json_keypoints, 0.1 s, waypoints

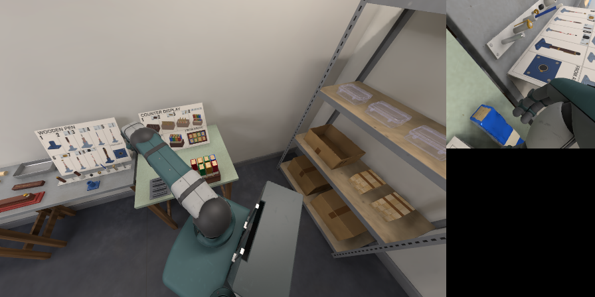R 762 -242 82, -1 -54 -84, 83 46 -31, 44, tips 15 17 125, 24 76 125, 6 76 125. Base. Head -64 50. Camera -26 104 855, 28 -58 -77, -90 -44 0
{"arm": {"points": [763.1, -177.4, 182.6, 735.1, -257.2, 91.7, 788.5, -227.5, 71.8], "thumb": [15.1, 17.0, 124.6], "index": [24.1, 76.1, 125.4], "middle": [6.4, 76.5, 124.9]}, "base": [0.0, 0.0, 0.000], "head": [-1.117, 0.874]}

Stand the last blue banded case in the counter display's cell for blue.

{"arm": {"points": [771.2, -178.0, 178.0, 743.6, -258.3, 87.3, 797.2, -229.4, 68.0], "thumb": [14.2, 17.0, 124.6], "index": [24.1, 75.9, 125.4], "middle": [6.4, 76.7, 124.8]}, "head": [-1.110, 0.874]}
